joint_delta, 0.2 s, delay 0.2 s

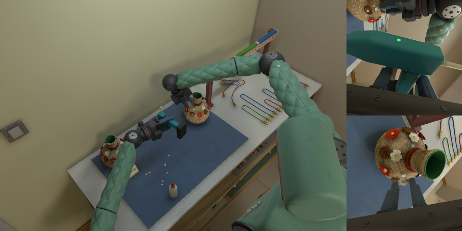R joints 89 41 -105 88 -94 103 -110, 810 -328 964, -29 -40 -87, -31 -82 48, 23. L joints 51 31 -63 98 139 -45 12, 723 -114 1062, -20 -98 0, 0 0 100, 46. Torso joints 756. Base. Camera 53 427 2083, 51 -42 -75, -67 -74 -4

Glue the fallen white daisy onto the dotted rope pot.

R488514495521491487511499 L500500500500500500500499 B500500500
